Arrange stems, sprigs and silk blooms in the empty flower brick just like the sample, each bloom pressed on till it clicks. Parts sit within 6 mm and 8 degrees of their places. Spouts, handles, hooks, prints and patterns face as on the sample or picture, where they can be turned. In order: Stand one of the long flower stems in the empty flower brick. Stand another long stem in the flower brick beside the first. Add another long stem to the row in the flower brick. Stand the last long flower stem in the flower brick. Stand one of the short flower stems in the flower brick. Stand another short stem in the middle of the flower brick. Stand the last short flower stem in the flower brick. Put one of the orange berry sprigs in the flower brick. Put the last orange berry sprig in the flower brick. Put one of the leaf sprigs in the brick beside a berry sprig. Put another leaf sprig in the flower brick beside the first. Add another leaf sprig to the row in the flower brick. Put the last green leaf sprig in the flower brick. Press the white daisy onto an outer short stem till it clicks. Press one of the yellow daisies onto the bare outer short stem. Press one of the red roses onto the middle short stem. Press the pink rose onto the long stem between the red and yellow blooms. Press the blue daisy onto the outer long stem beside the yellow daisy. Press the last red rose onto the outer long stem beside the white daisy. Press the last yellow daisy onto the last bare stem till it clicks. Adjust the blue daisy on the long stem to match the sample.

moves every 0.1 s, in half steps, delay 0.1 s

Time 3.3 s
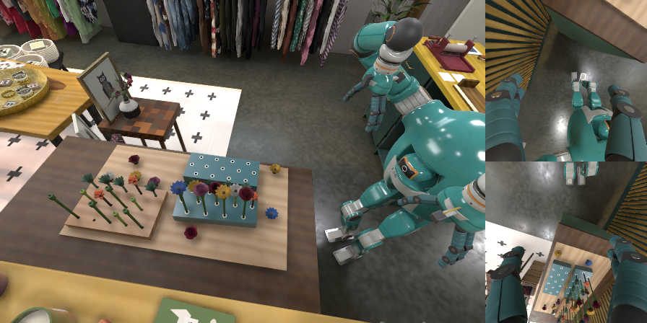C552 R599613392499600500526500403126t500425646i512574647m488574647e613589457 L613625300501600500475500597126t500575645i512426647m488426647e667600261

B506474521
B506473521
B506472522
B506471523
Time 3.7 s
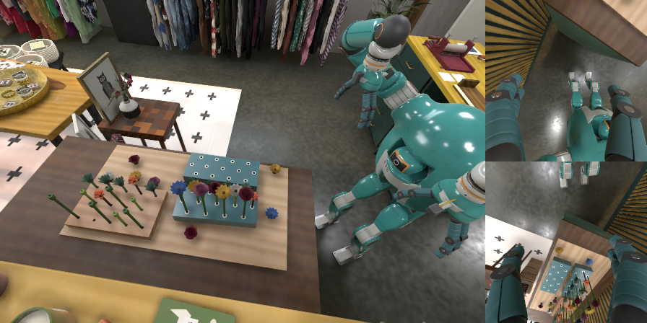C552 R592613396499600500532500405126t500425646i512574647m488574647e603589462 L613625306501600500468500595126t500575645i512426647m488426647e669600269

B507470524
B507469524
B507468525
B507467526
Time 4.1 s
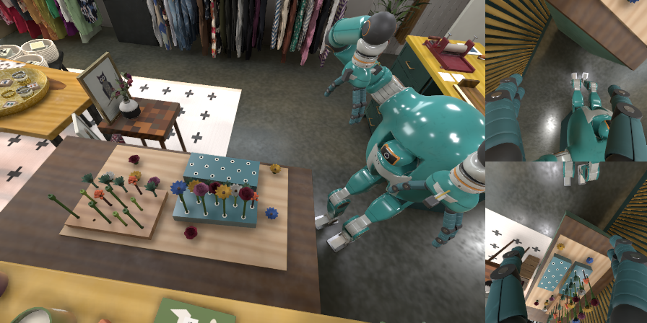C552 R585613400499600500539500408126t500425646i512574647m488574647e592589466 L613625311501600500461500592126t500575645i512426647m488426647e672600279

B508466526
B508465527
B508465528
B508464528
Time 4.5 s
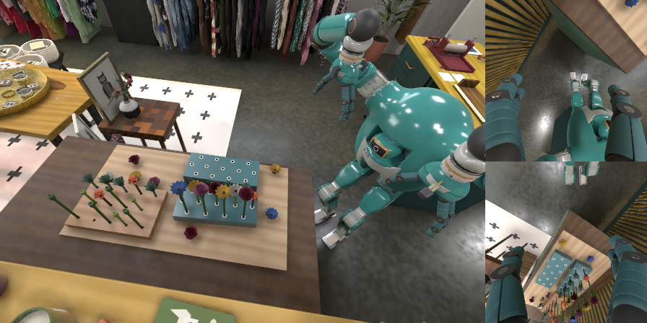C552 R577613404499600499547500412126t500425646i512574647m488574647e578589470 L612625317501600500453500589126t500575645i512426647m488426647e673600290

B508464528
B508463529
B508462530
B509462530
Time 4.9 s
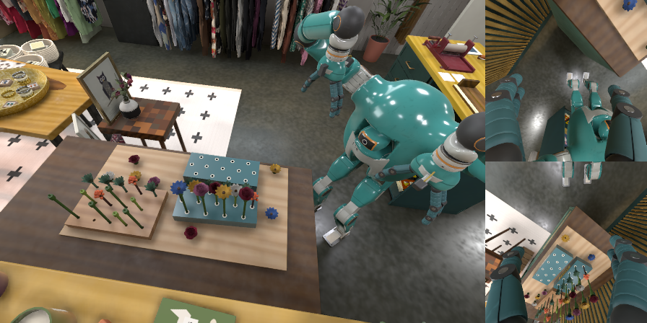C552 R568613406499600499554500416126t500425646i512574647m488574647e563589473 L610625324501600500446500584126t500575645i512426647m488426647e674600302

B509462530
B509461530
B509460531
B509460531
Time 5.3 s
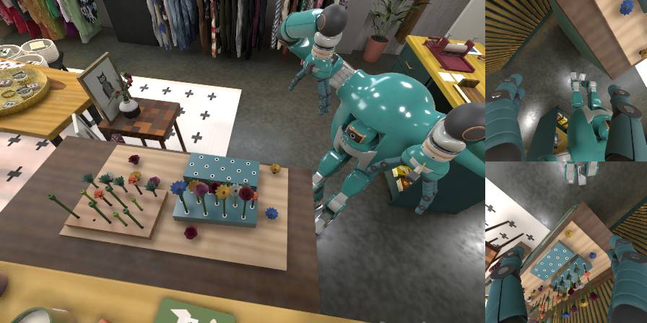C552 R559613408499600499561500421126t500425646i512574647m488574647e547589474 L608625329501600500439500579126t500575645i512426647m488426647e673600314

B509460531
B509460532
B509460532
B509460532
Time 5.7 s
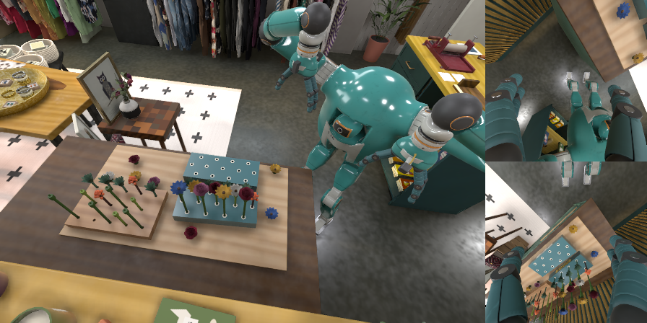C552 R549613410499600499568500427126t500425646i512574647m488574647e531589474 L605625336501600500432500573126t500575645i512426647m488426647e672600327

B509460531
B509459531
B509459532
B510460532
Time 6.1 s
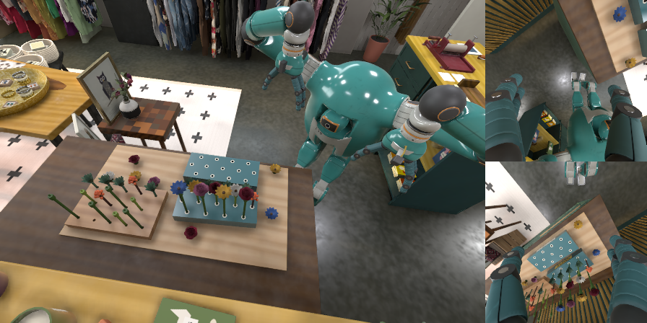C552 R537613411499600499576500435126t500425646i512574647m488574647e514589473 L601625343501600500424500565126t500575645i512426647m488426647e668600340

B510460531
B509460531
B509461531
B509461531
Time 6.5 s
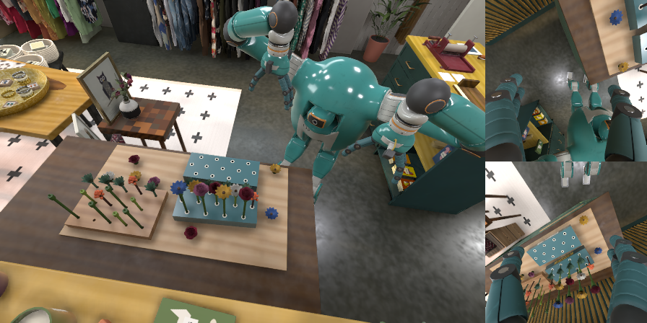C552 R527613410500600499582500443126t500425646i512574647m488574647e498589469 L597625349501600500418500557126t500575645i512426647m488426647e664600352

B508461531
B508461530
B509462530
B509463529
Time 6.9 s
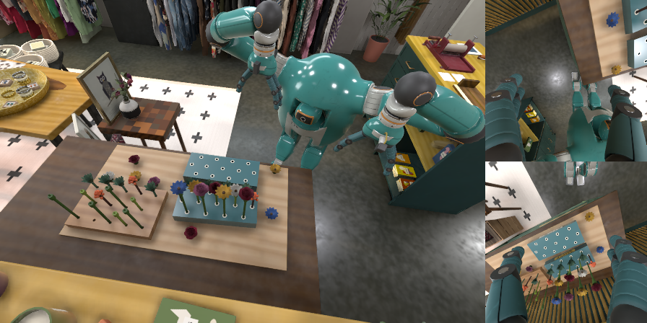C552 R517613408500600499587500451126t500425646i512574647m488574647e482589465 L592625354501600500413500550126t500575645i512426647m488426647e659600364

B508463529
B508464528
B508464528
B508465528
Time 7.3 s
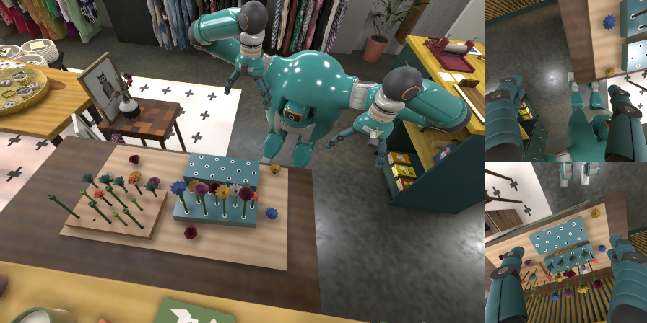C552 R509613406500600499591500458126t500425646i512574647m488574647e468589459 L588625358501600500410500543126t500575645i512426647m488426647e653600374

B508466527
B507467526
B507467525
B507468525
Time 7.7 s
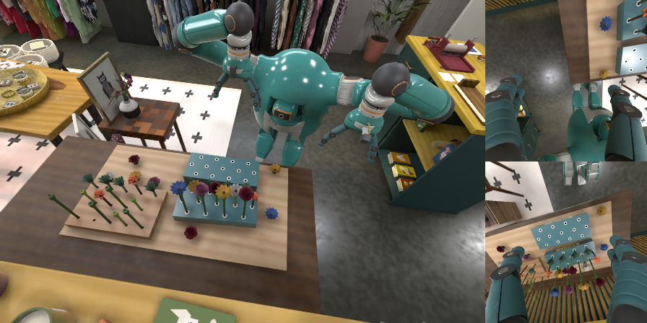C552 R499613403500600499594500466126t500425646i512574647m488574647e455589452 L583625362501600500406500534126t500575645i512426647m488426647e647600384

B507469524
B507470524
R501500499 B506471523
B506472522
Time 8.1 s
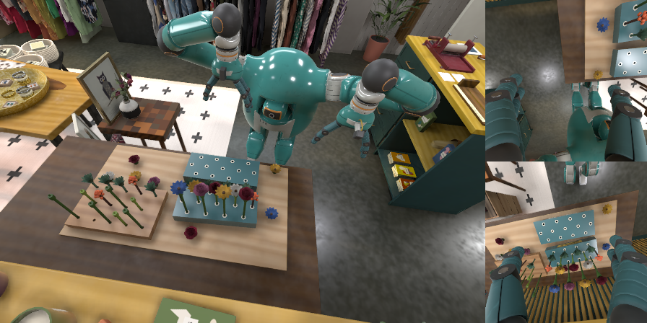C552 R492613399500600499596500473126t500425646i512574647m488574647e444589446 L578625366501600500404500527126t500575645i512426647m488426647e640600392

B506473521
B506474520
B505476519
B505477518
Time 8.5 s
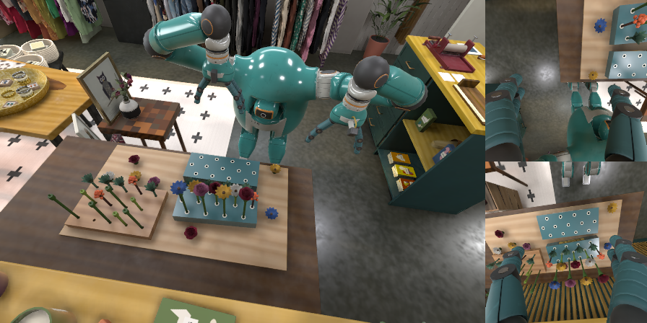C552 R486613397500600499598500479126t500425646i512574647m488574647e435589439 L575625368500600500402500521126t500575645i512426647m488426647e634600398

B505478517
B504479516
B504480516
B504481515
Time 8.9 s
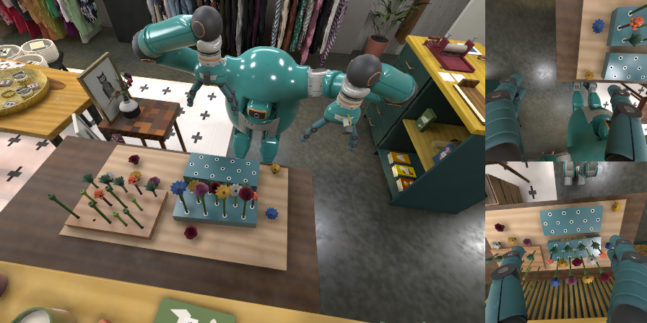C552 R481613394500600499599500484126t500425646i512574647m488574647e428589433 L571625370500600501401500516126t500575645i512426647m488426647e629600403

B504483513
B503485512
B503486511
B503487510
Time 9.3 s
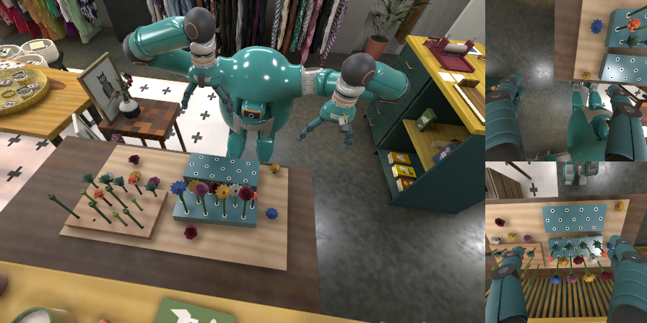C552 R478613391500600499599500488126t500425646i512574647m488574647e422589428 L568625371501600501401500512126t500575645i512426647m488426647e625600407

B502488509
B502489508
B502491507
B501493506
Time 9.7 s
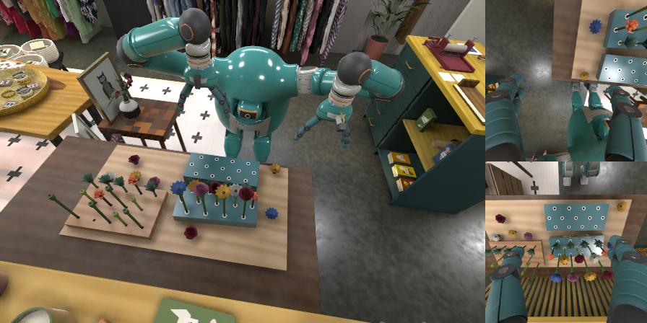C552 R475613389500600499600500491126t500425646i512574647m488574647e419589425 L566625372500600501400500509126t500575645i512426647m488426647e622600409

B501494505
B501495504
B501497503
hold
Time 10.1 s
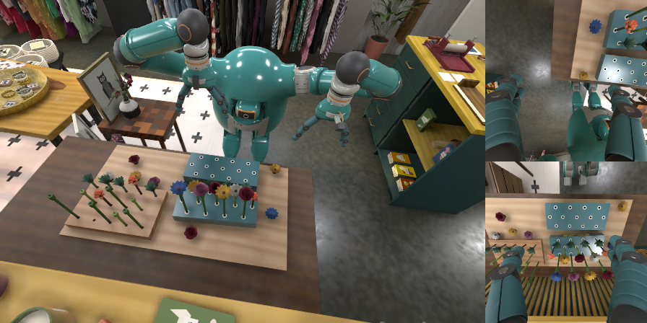C552 R474613388500600499600500493126t500425646i512574647m488574647e417589423 L565625372500600501400500507126t500575645i512426647m488426647e620600410

B500499500
hold
B500498501
B501497502
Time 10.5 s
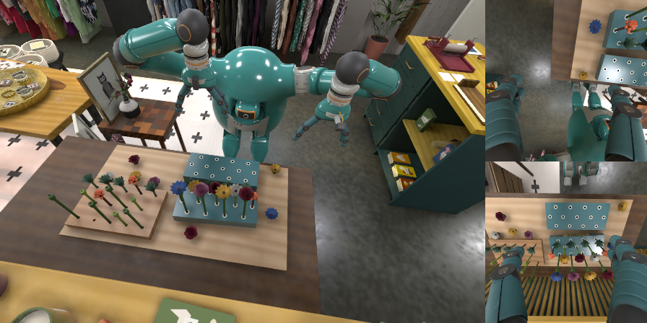C552 R474613388500600499600500493126t500425646i512574647m488574647e417589423 L565625372500600501400500507126t500575645i512426647m488426647e620600411

B501496503
B501496504
B501495504
B501494505
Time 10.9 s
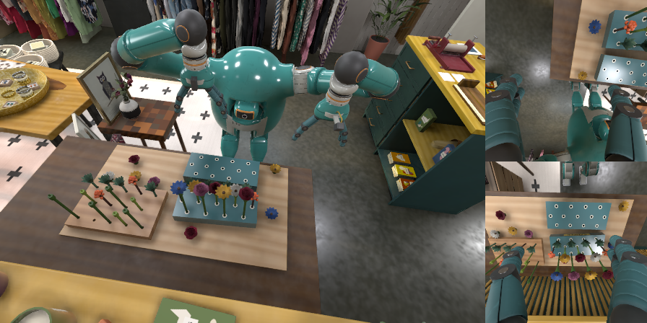C552 R473613387500600499600500494126t500425646i512574647m488574647e416589422 L564625372500600501400500506126t500575645i512426647m488426647e619600411

B501493505
B501493506
B502492506
B502492507
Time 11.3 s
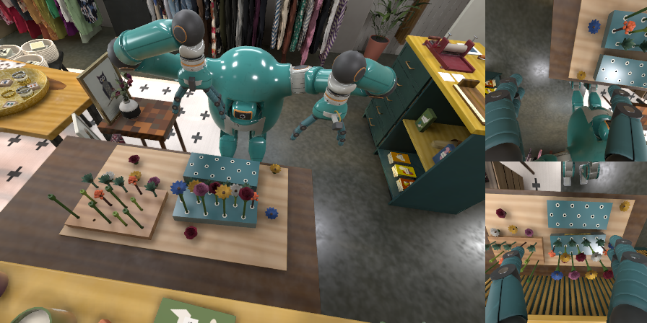C552 R472613387500600499600500495126t500425646i512574647m488574647e414589420 L563625373500600501400500505126t500575645i512426647m488426647e617600413

B502491507
B502490507
B502490507
B502490508
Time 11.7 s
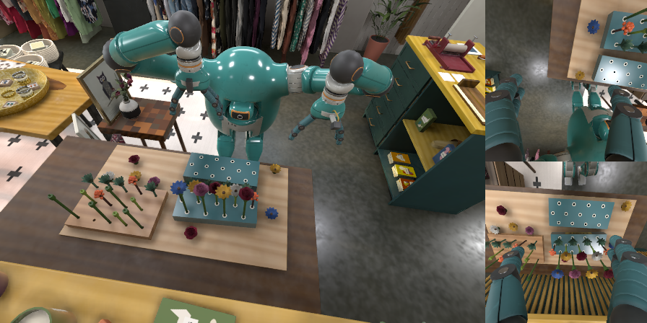C552 R469613385500600499600500498126t500425646i512574647m488574647e411589417 L562625373500600501400500502126t500575645i512426647m488426647e615600414

B502490508
B502490508
B502490508
B502490508
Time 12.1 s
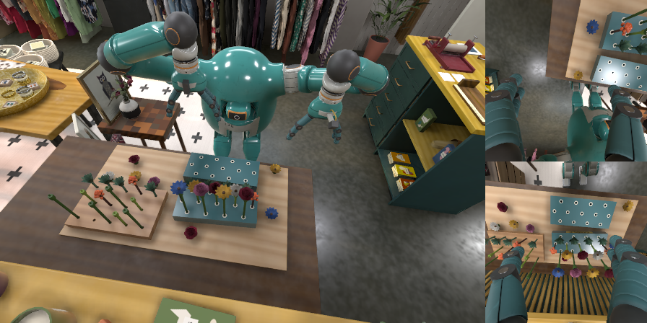C552 R468613383500600499600500500126t500425646i512574647m488574647e409589414 L560625374500600501400500500126t500575645i512426647m488426647e612600416

B502490508
B502490508
B502490508
B502490507
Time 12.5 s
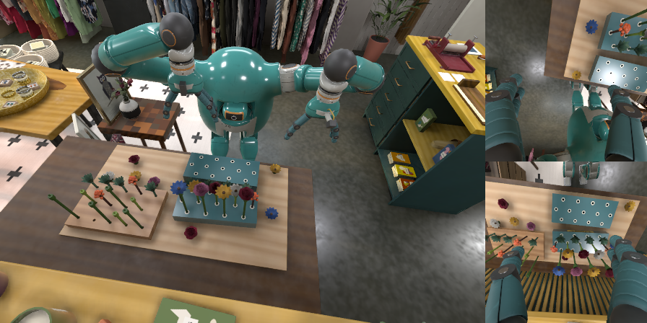C552 R466613382500600499600500502126t500425646i512574647m488574647e406589411 L559625374500600501400500498126t500575645i512426647m488426647e609600418

B502491507
B502492507
B502492506
B501492506
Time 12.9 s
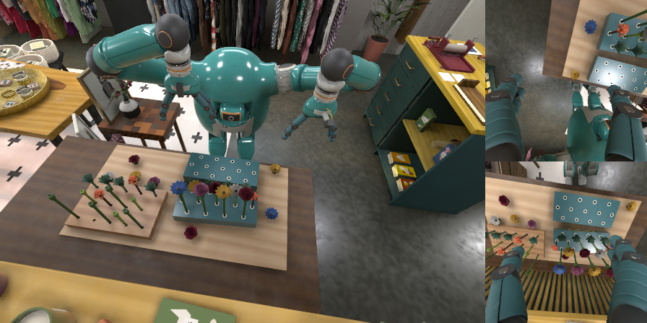C552 R464613380500600499600500505126t500425646i512574647m488574647e404589408 L557625375500600501400500495126t500575645i512426647m488426647e607600419

B501493505
B501494504
B501495504
B501496504
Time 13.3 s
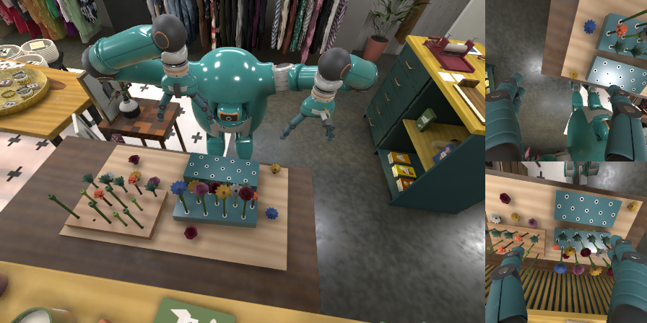C552 R463613379500600499600500506126t500425646i512574647m488574647e402589406 L555625375500600501400500494126t500575645i512426647m488426647e605600420

B501497503
B501498502
B500498501
hold
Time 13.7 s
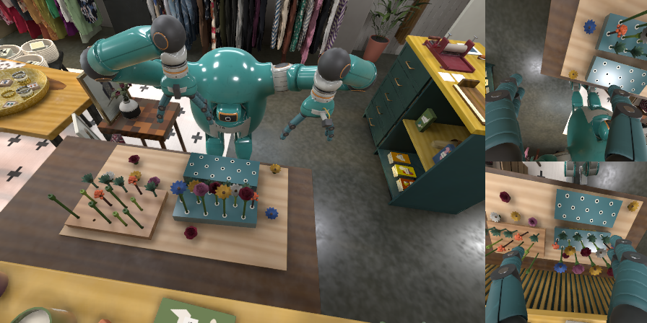C552 R462613378500600499600500507126t500425646i512574647m488574647e401589404 L555625375500600501400500493126t500575645i512426647m488426647e604600421

hold
hold
hold
hold
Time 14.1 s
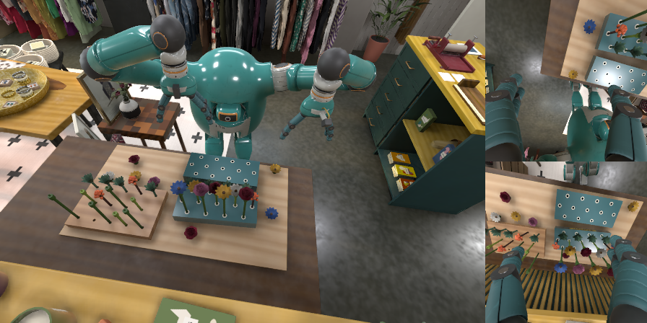C552 R462613378500600499600500507126t500425646i512574647m488574647e401589404 L555625375500600501400500493126t500575645i512426647m488426647e604600421

hold
hold
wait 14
R483504491500494500500t500502500i500498500m500498500e488498508 L518500505e511494515
R463510480500486500500t500511500i500489500m500489500e475498517 L541500509e524490532
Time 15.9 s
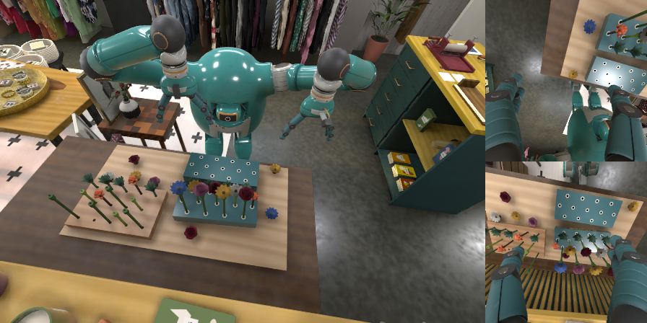C552 R462613378500600499600500507126t500425646i512574647m488574647e401589404 L555625375500600501400500493126t500575645i512426647m488426647e604600421

R443514470500476500500t500512500i500488500m500488500e463498525 L569500516e535486554
R431518462500468500500t500510499i500489499m500489499e460498530 L590500522e543488569
R431516462500464500500t500507499i500490499m500490499e464496529 L602498524e543500569
R435516464500462500500t500506500i500489500m500489500e469506520 L605500524
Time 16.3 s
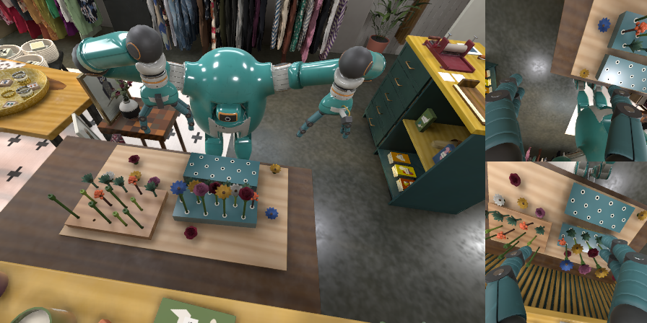C552 R449616371500600499596500527105t500438646i512560647m488560647e394588409 L572625379500600501400500493126t500575645i512426647m488426647e611598432

R441514467500462500500t500506500i500488500m500488500e475510511 L598502522
R442516469500462500500t500506500i500487500m500487500e478508512 L587502519
R445514469500462500500t500508500i500488500m500488500e481508509 L562500515e514502533
R448512472499462501500t500508500i500488500m500488500 L536500510e506494522
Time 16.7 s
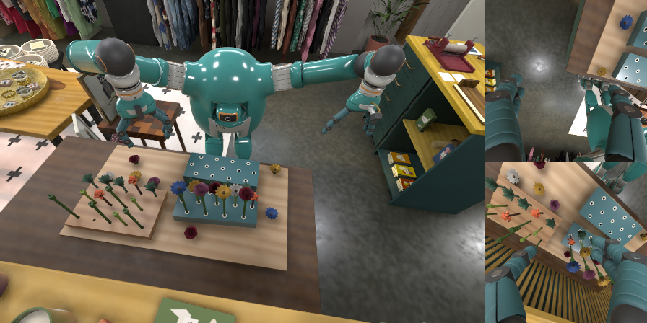C552 R436619363501600500584499554083t500445646i512545646m488545646e388590413 L592625384500600501400500493126t500575645i512426647m488426647e618601444

R448514472499462501500t500509500i500488500m500488500 L517498504
R448518472500462500500t500509500i500488500m500488500 L504500499
R448520472500462500500t500509500i500488500m500488500
R449520473499462501500t500509500i500488500m500488500
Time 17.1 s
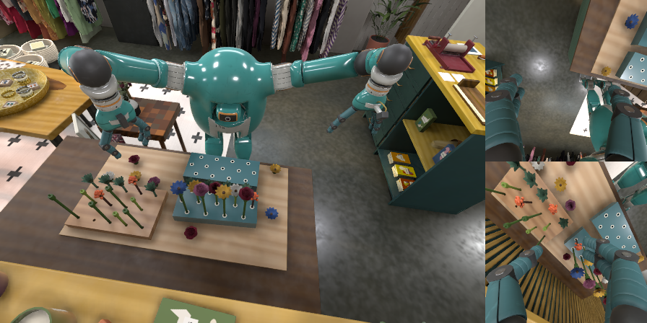C552 R424623357501600500566499576058t500456646i512532647m488532647e384593413 L596625384500600501400500493126t500575645i512426647m488426647e619601447

R449522473499462501500t500512500i500489500m500489500
R446526470500462500500t500512500i500495500m500495500
R445532469500462500500t500512500i500496500m500496500
R445538469499464501500t500512500
